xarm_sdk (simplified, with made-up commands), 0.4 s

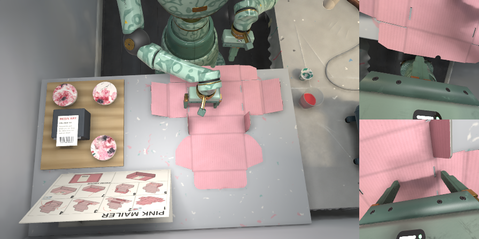R 504 -60 30, 8 -9 -99, -15 -99 8, 108. L 333 101 51, 31 -15 -94, -18 -98 10, 0. Base. Camera 820 -189 1086, -25 3 -97, 18 98 -1
right.set_servo_cartesian([503.8, -60.2, 29.8, 175.3, -5.2, -8.1])
right.set_gripper_position(832)
left.set_servo_cartesian([333.3, 101.2, 50.5, 174.0, -19.4, -8.5])
left.set_gripper_position(0)
base.move(0.0, 0.0, 0.0)

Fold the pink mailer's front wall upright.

right.set_servo_cartesian([504.5, -60.3, 13.1, 175.8, -5.5, -8.2])
left.set_servo_cartesian([314.0, 75.4, 13.8, 173.6, -21.5, -8.4])
left.set_gripper_position(3)
base.move(0.1, 0.0, 0.0)
